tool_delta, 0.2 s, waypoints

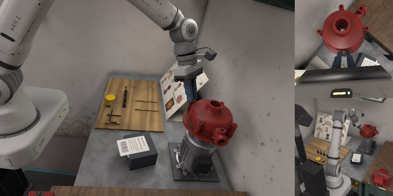R 196 348 517, 30 91 -28, -67 -1 -74, 16. Base. Camera 637, 6 58 81, 99 -11 0

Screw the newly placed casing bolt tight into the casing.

R502503494509480457500 B500500500
